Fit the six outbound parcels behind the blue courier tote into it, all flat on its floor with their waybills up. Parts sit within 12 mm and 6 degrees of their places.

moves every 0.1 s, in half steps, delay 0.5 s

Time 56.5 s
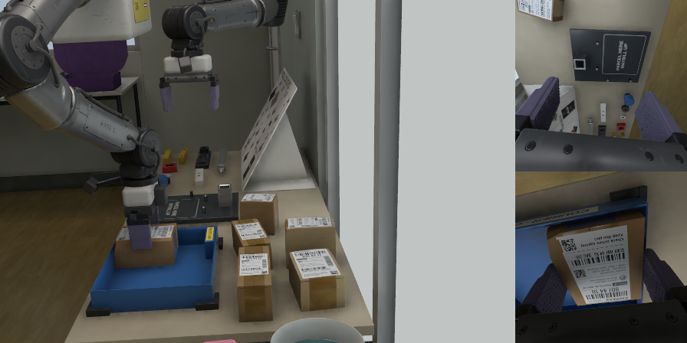C517 R436612517500600500497500600094e406518458 L457560569500600497401500512094e503507638

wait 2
R500494500
R500486500
R504466502
R512448505500502500500
R530438516500504500500
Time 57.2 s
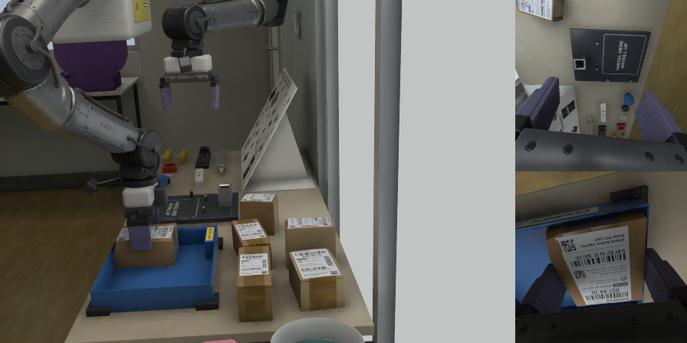C517 R436613517500600500497500600094e406518458 L457560569500600497401500512094e503507638

R550438528500506500489
R569452541500510500500
R582472546500512500480
R585488551500512500500
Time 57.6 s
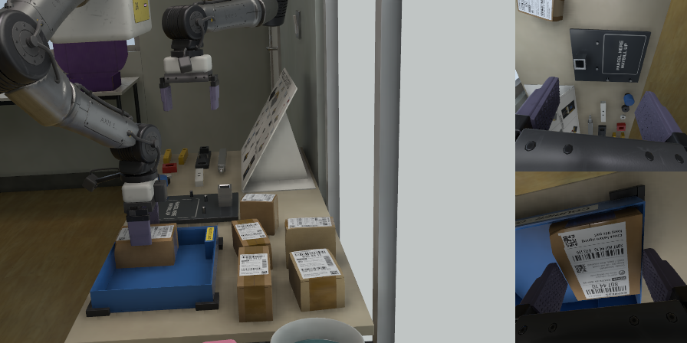C517 R437606517500600500498500600094e408513456 L457560569500600497401500512094e503507638

R588498551500510500477
R587500549500512500500
R587500549500512500500
R587500549500512500500
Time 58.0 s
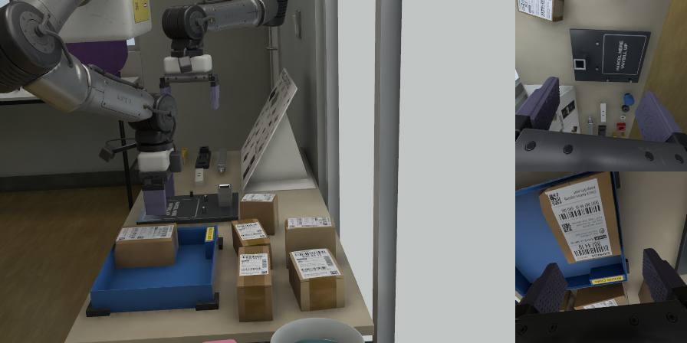C517 R449596524500600500504500600094e412521459 L457560569500600497401500512094e503507638

R587500549500512500500
R577500544500510500500
R565500536499508498500
R542500525499506498500
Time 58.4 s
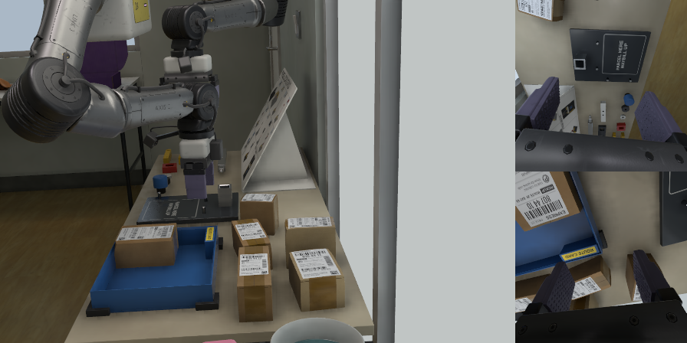C517 R468595535500600500512500599071e420542472 L457560569500600497401500512094e503507638

R522500513
hold
R502500499502500499500
hold
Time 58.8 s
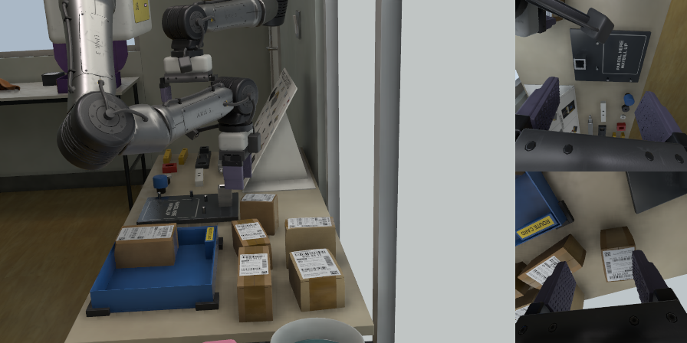C517 R486595545499600500520500598071e433553485 L457560569500600497401500512094e503507638

hold
R500504500
R500508500
R500520500
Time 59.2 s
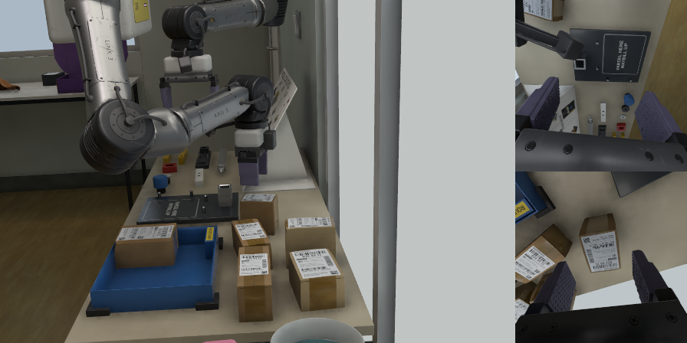C517 R490595547500600499522501597071e435554487 L457560569500600497401500512094e503507638

R504532499
R506542498
R506546498
R504544499
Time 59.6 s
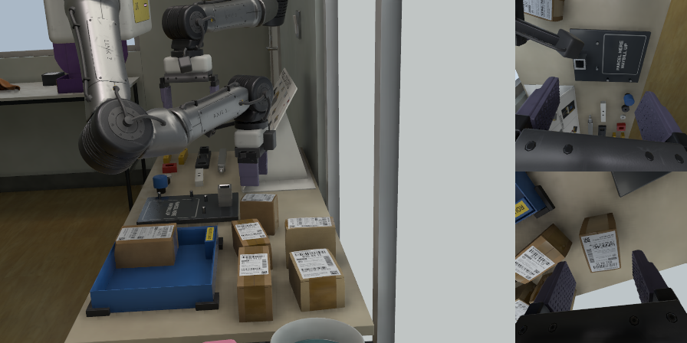C517 R490595547500600500522500597071e435555487 L457560569500600497401500512094e503507638

R504538499500500500480
R503524500e504500502
R502512499
hold
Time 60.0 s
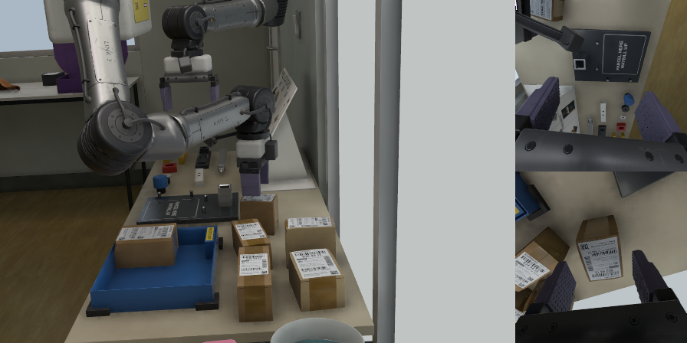C517 R491603547500600500522500597071e434556489 L457560569500600497401500512094e503507638

hold
hold
hold
hold
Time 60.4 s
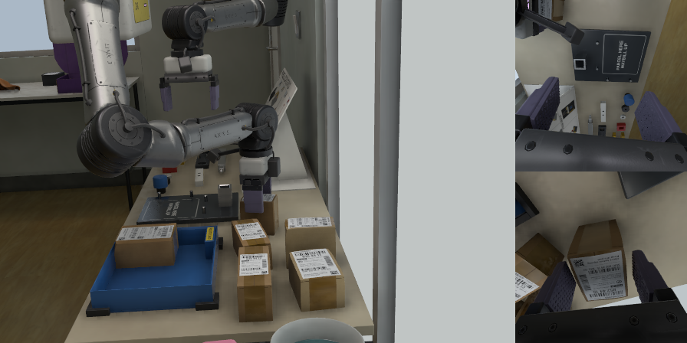C517 R492610547500600500522500597063e434556490 L457560569500600497401500512094e503507638

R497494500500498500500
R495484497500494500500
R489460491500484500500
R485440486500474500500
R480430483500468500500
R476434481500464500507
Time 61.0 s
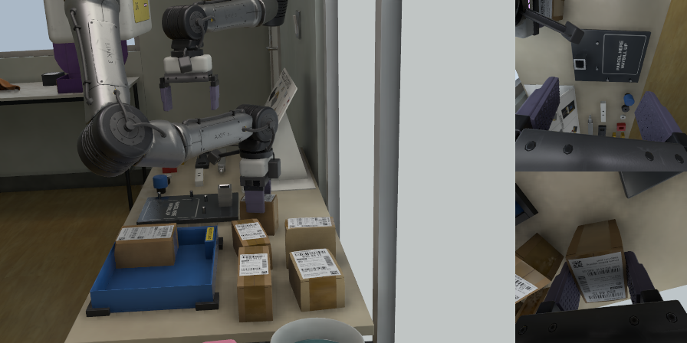C517 R492610547500600500522500597054e434556489 L457560569500600497401500512094e503507638

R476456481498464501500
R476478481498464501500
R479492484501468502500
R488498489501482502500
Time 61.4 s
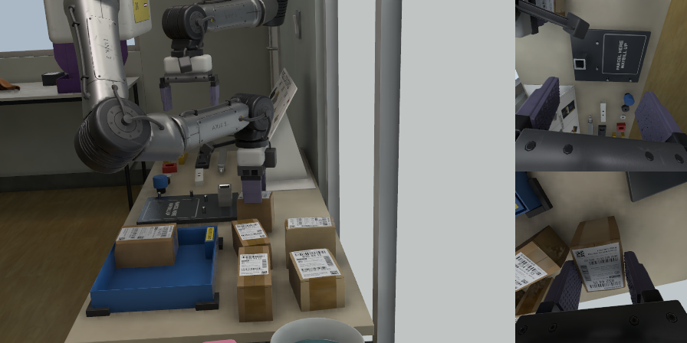C517 R489600544500600500508500600054e434551482 L457560569500600497401500512094e503507638

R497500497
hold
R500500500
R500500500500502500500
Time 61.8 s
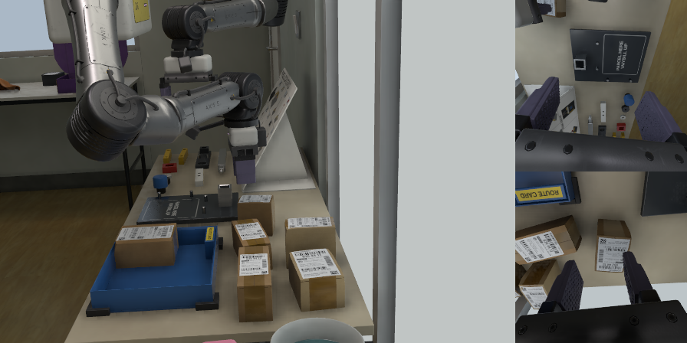C517 R484592540500600499481501598051e434543475 L457560569500600497401500512094e503507638

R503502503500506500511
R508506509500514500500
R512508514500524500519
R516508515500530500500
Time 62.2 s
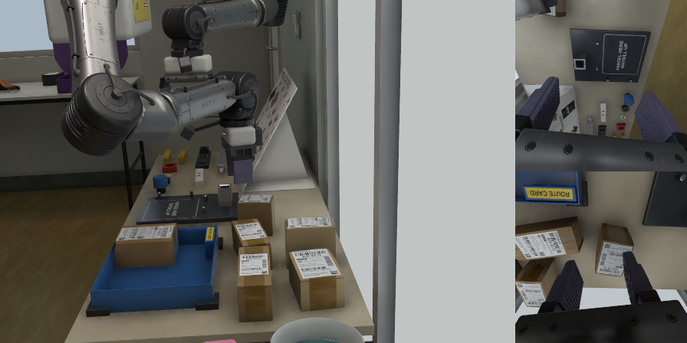C517 R483592540500600500476500597051e434543474 L457560569500600497401500512094e503507638

R517510517500534500500
R516510518500532500500
R511508516499526498500
R509504511499518498500
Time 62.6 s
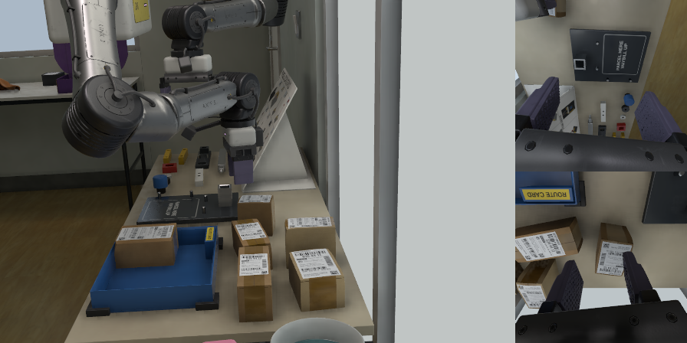C517 R484592541500600500483500599051e434545477 L457560569500600497401500512094e503507638

R505502506500510500500
hold
hold
hold
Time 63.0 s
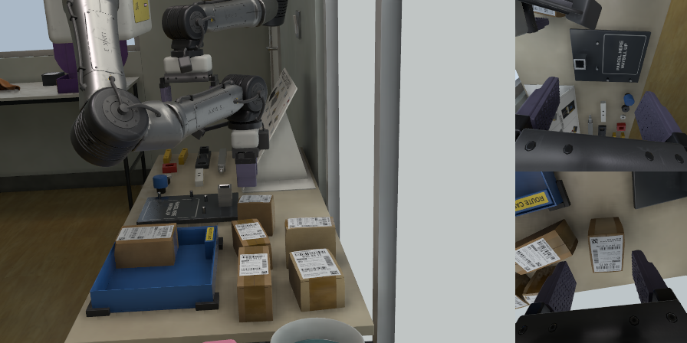C517 R487595544499600500507500600070e435551483 L457560569500600497401500512094e503507638

R500504500
R500508500
R502520499
R504532499
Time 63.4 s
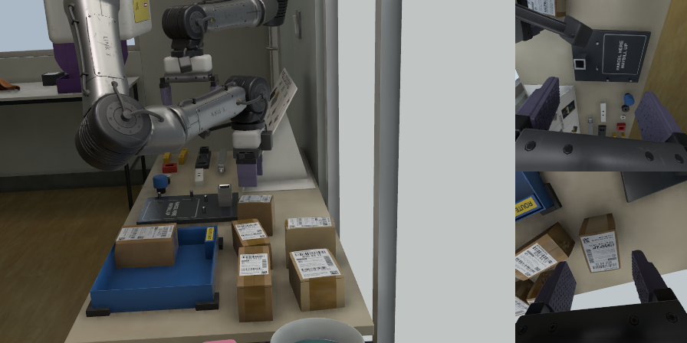C517 R488595546500600500514500599070e435552484 L457560569500600497401500512094e503507638

R506542500
R507548499
R506544498
R503538497502500499480
R502524499
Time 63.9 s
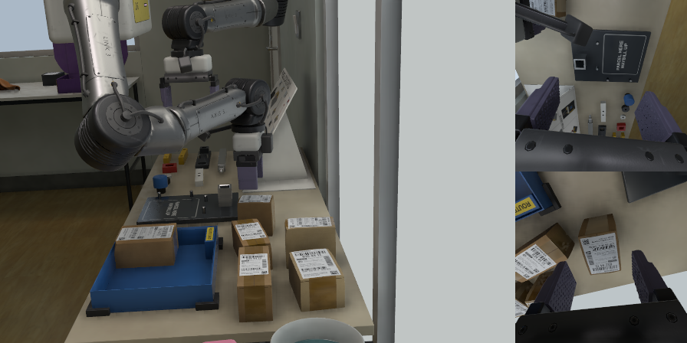C517 R489598545500600500514500599070e434553485 L457560569500600497401500512094e503507638

R500512500
hold
hold
R500500500
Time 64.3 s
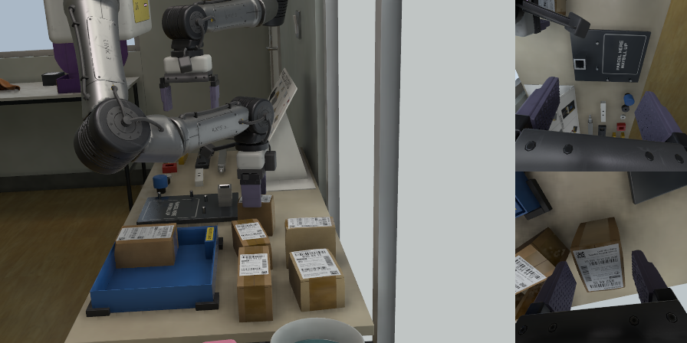C517 R490608545500600500514500599070e433555487 L457560569500600497401500512094e503507638

hold
hold
hold
R499492498500498500500
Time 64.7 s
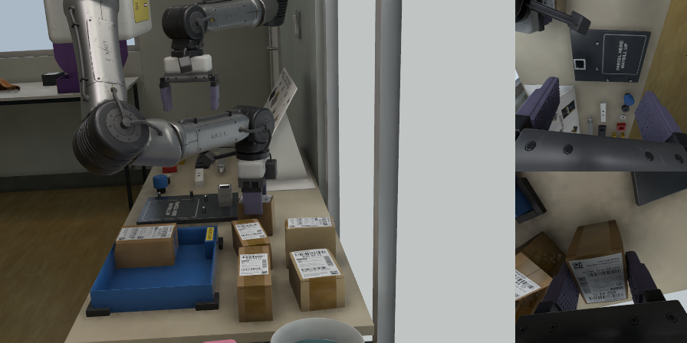C517 R490610545500600500514499599054e433555487 L457560569500600497401500512094e503507638

R496482495500492500500
R489458491500482500500
R483438486500474500500
R479430481498468501500
R477434480498464501500
R476456481500462500500
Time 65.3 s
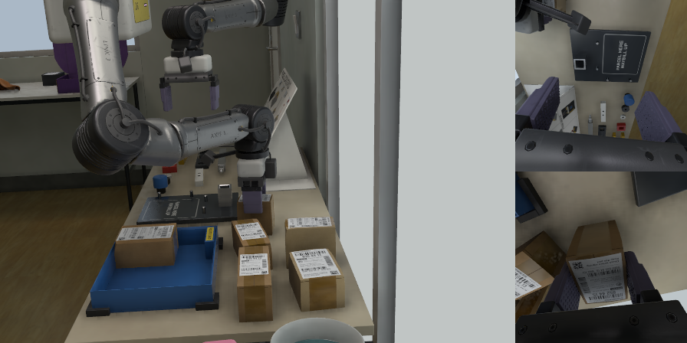C517 R490609545500600500511500599054e433554486 L457560569500600497401500512094e503507638

R475478480500462500500
R475494480500462500500
R476498481500462500500
R476500481501462502500
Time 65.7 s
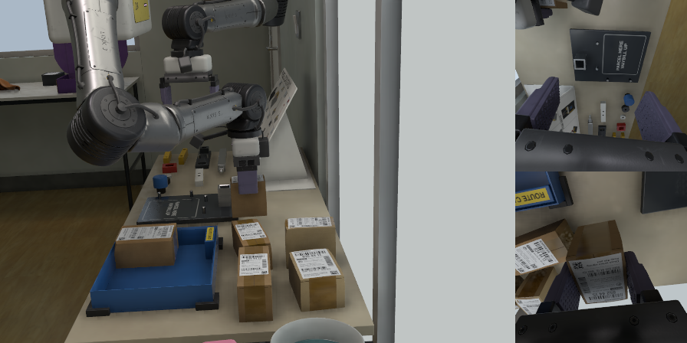C517 R485595541500600500488500599054e434546478 L457560569500600497401500512094e503507638

R475500480500462500500
R475500480500464500500
R475500480500464500500
R476500481500462500500
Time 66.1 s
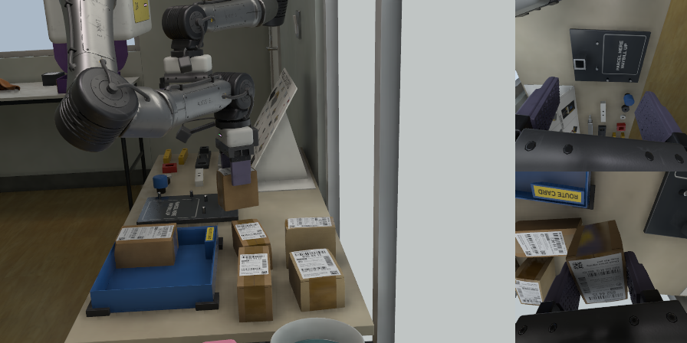C517 R480592537500600500460500591054e432538471 L457560569500600497401500512094e503507638

R476500481500462500500
R475500480500462500500
R475500480500462500500
R476500481500462500500
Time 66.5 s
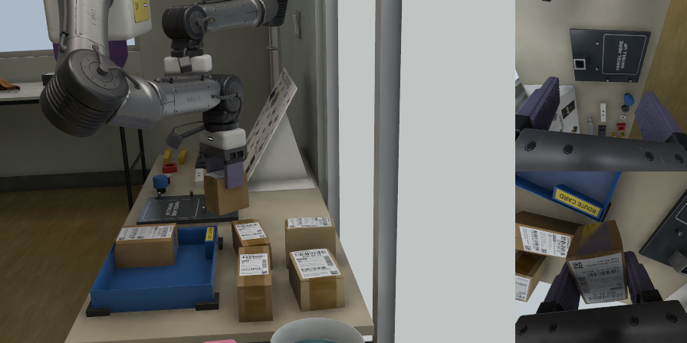C517 R474592532500600500435500576054e430531465 L457560569500600497401500512094e503507638

R476500481500464500500
R475498480498464501500
R475498480498462501500
R476500481500462500500
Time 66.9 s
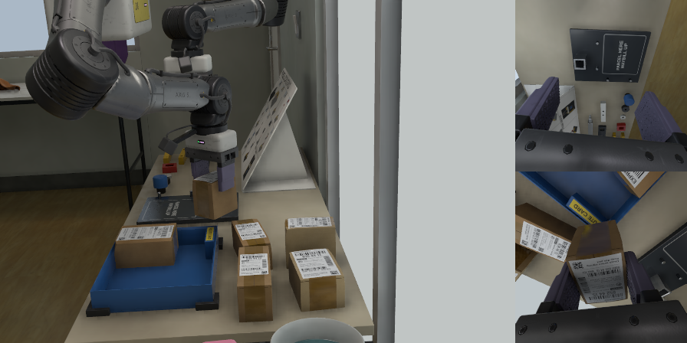C517 R469592528500600500416500554054e428523461 L457560569500600497401500512094e503507638

R476500481500464500500
R476502481500466500500
R480506483500470500500
R487510490500478500500
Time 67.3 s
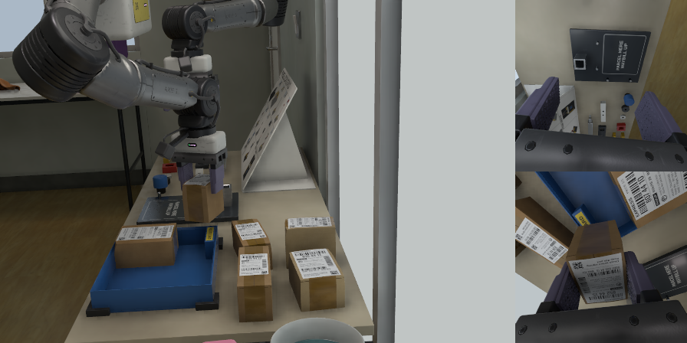C517 R463592524500600500404500528054e427516457 L457560569500600497401500512094e503507638

R493512495500488500500
R499508498
R499504498
hold
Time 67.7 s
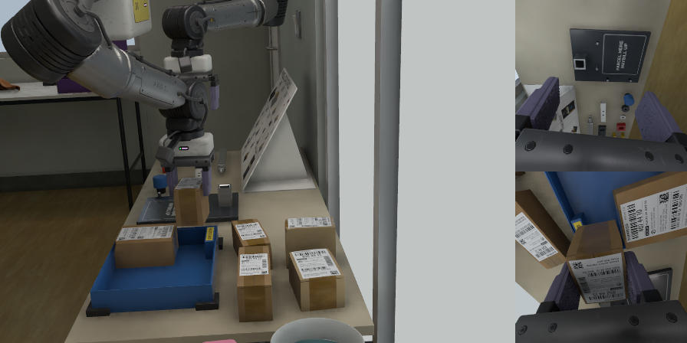C517 R458593520500600500400500503054e426509455 L457560569500600497401500512094e503507638

R500500500
hold
R501500502
R500504500
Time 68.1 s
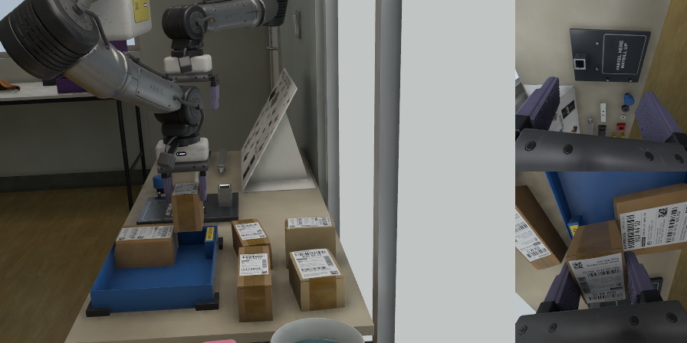C517 R457594519500600500400500497054e425509455 L457560569500600497401500512094e503507638

R500512500
R498520501
R498524501
R500526500
R500526500
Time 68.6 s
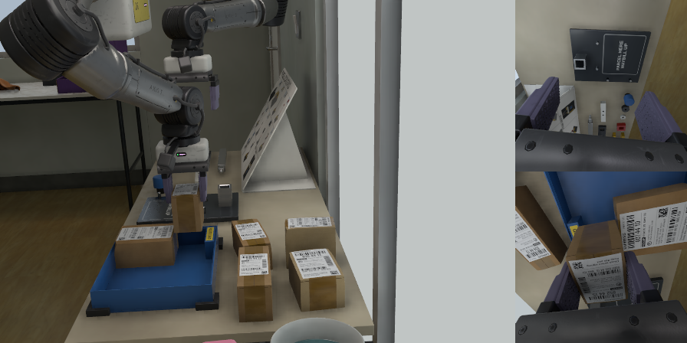C517 R457595519500600500400500497054e425510455 L457560569500600497401500512094e503507638

R500526500
R500526500
R502526499
R500524500
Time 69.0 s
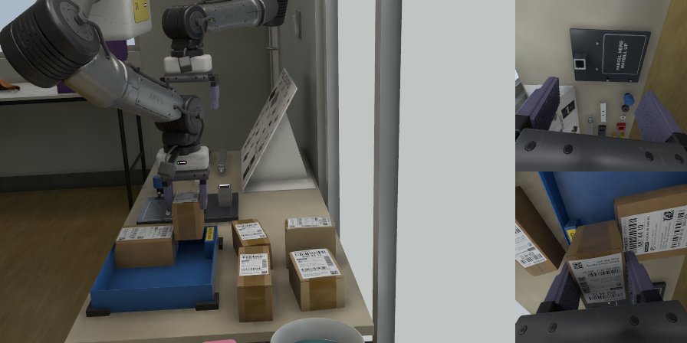C517 R457600519500600500400500497054e425514456 L457560569500600497401500512094e503507638

R500522500
R500514500
R500506500
hold
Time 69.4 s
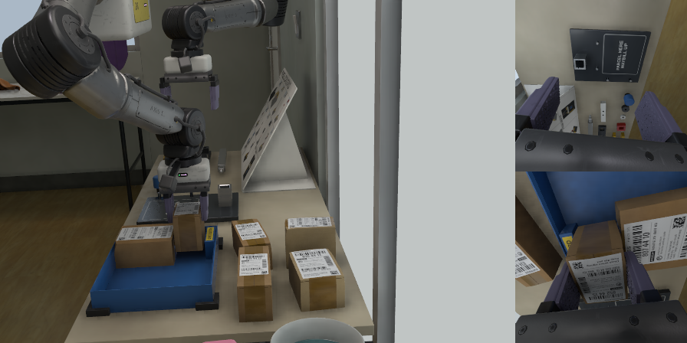C517 R457606519500600500400500497054e424517458 L457560569500600497401500512094e503507638

hold
R500502500500500500513
hold
hold
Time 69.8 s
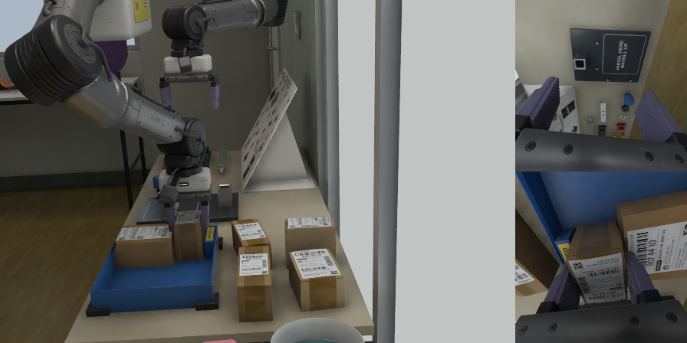C517 R457609519500600500400500497054e424520459 L457560569500600497401500512094e503507638

hold
hold
hold
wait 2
R500492500
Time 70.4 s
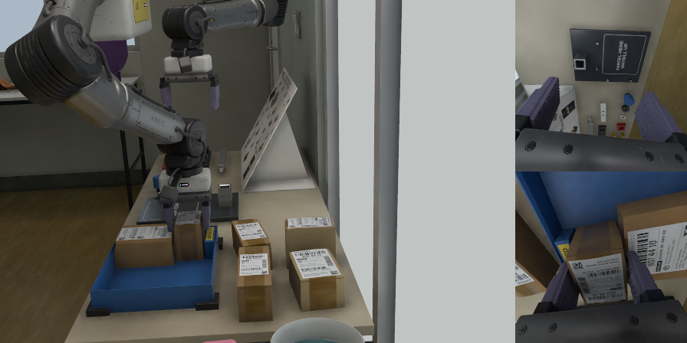C517 R457610519500600500400500497067e424520459 L457560569500600497401500512094e503507638

R500482500
R502464499
R503452497
R510456487
R519468470
R534482447
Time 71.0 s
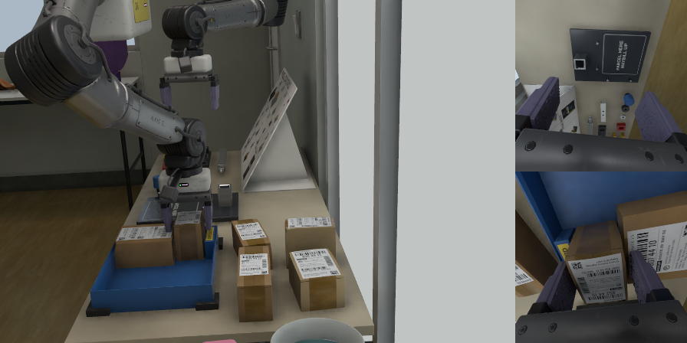C517 R457608519500600500400500497067e424519458 L457560569500600497401500512094e503507638

R547494428500500500503
R554500419
R555500416500502500504
R555500413
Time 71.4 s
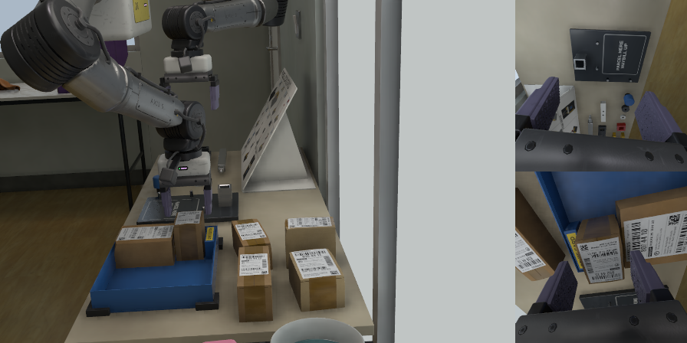C517 R459599516500600500400500498067e425510455 L457560569500600497401500512094e503507638

R556500412
R558498414
R555500416
R550500423
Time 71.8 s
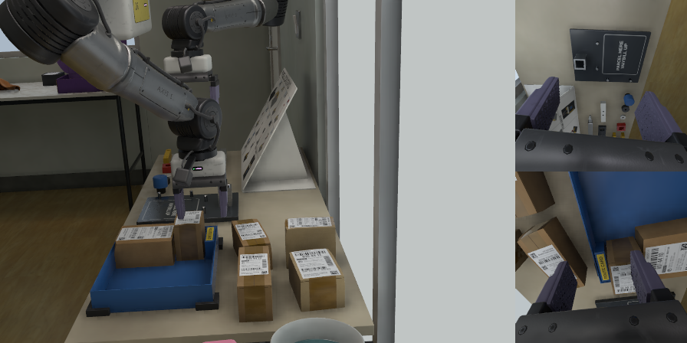C517 R469598502500600500400500498071e427501453 L457560569500600497401500512094e503507638

R542500435500502500500
R529500457
R513500478
R503500492
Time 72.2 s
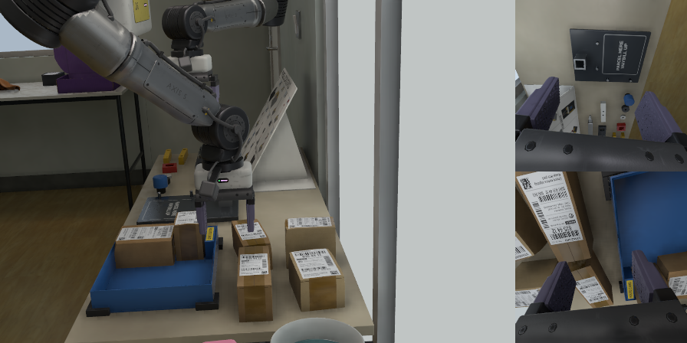C517 R481598483500600500400500498071e428498452 L457560569500600497401500512094e503507638

hold
hold
hold
R500504500
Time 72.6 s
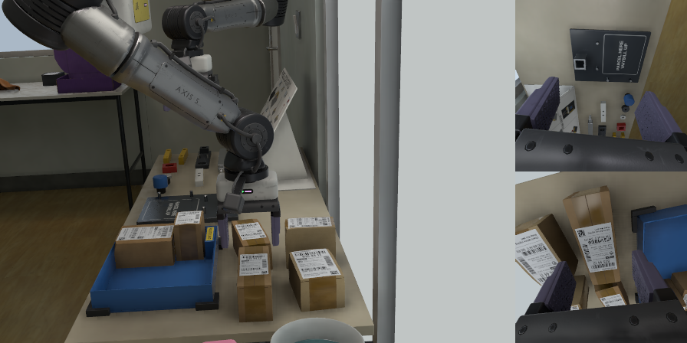C517 R489598471500600501400500499071e429500453 L457560569500600497401500512094e503507638

R501508502
R501520504
R500534506
R498546507
R500548506
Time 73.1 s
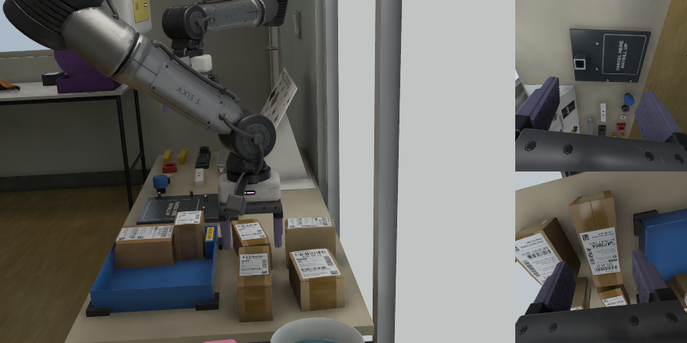C517 R489598470500600500400500499071e429500453 L457560569500600497401500512094e503507638

R501544507
R500538506500500500480
R500526503
R501512502
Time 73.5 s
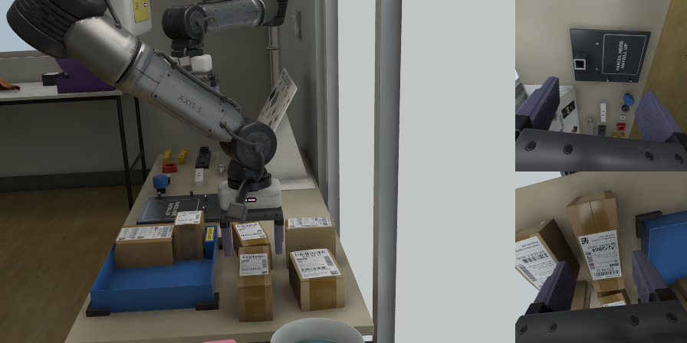C517 R490604471500600500400500499071e430506454 L457560569500600497401500512094e503507638

R500504500
hold
hold
hold
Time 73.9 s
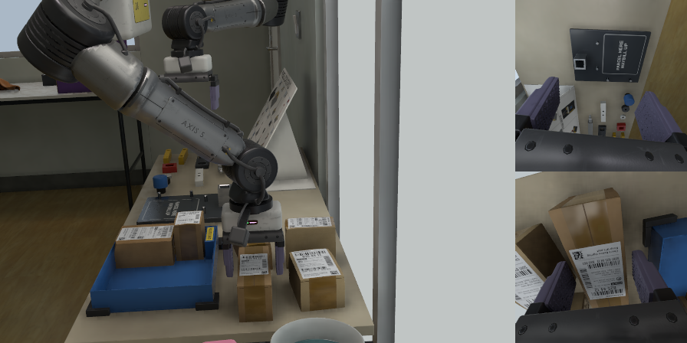C517 R490613472500600500400500499071e431513456 L457560569500600497401500512094e503507638

hold
R500500500500500500496
hold
hold
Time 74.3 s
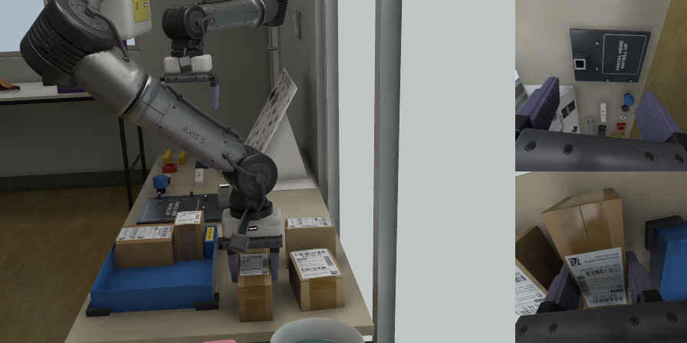C517 R490614472500600500400500499054e431513457 L457560569500600497401500512094e503507638

R500494500
R500484500
R500462500
R497440500
R483426502
R463424506
R435440513500498500500
R415462520
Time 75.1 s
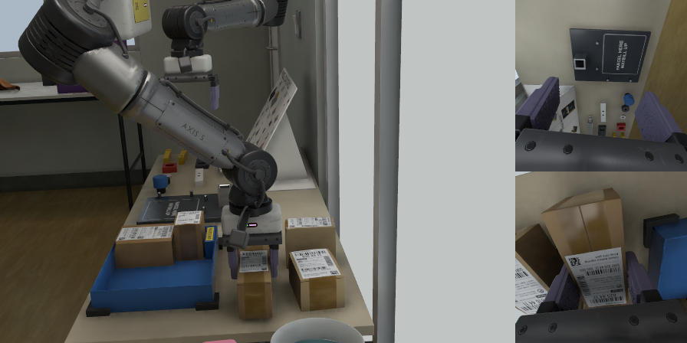C517 R489610473500600500400500499054e430510455 L457560569500600497401500512094e503507638

R402482524
R396494523
R396500523
R396500523
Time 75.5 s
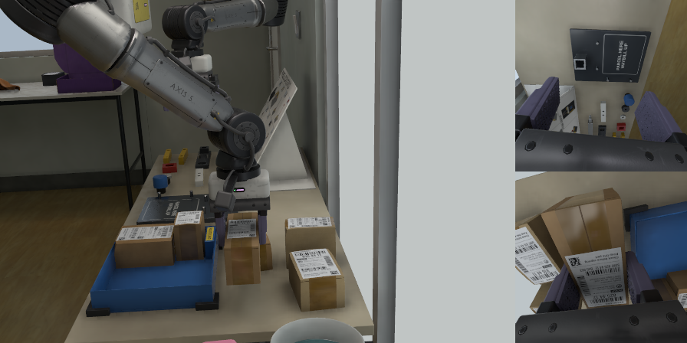C517 R481595474500600500400500499054e427492451 L457560569500600497401500512094e503507638

R398500522
R400502522500498500500
R408512521
R419522519
